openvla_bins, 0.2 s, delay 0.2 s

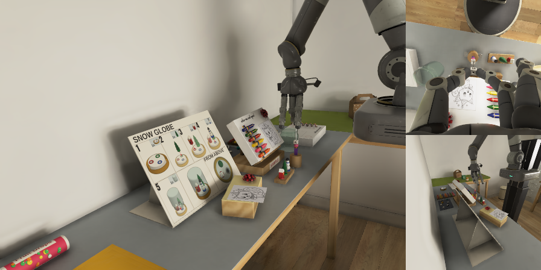R 381 -66 1307, 13 96 23, -49 26 -83, 10, tips 0 -18 176, 30 100 175, 0 16 178, -30 106 172. Camera 518, -6 -96 -27

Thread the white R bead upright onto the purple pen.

128 129 128 128 128 128 0 128 128 128 128 128 128 128 128 128 128 128 128
